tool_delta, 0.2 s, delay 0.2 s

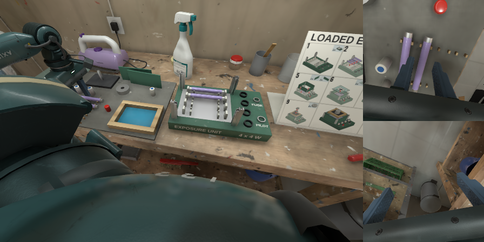R 449 262 -82, 1 100 0, -42 0 91, 110. L -373 362 423, 0 100 -1, -20 -1 -98, 32. Base. Head 36 50. Camera 424, 0 77 64, 100 0 0

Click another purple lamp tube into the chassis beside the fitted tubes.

R500500500 L495500508501500501493 B500500500 E499500
